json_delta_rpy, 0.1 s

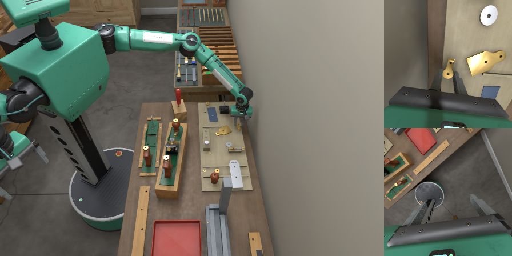R 377 -438 522, 0 0 -100, 0 -100 0, 110. L 728 426 36, 0 0 -100, -92 -38 0, 27. Base. Camera 931 -551 1116, -30 58 -76, 90 45 -1

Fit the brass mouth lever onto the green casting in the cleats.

{"left": {"position": {"x": -16.7, "y": -5.3, "z": 10.3}, "rotation": {"roll": 0.0, "pitch": 0.0, "yaw": -0.9}, "grip": 0.19}}
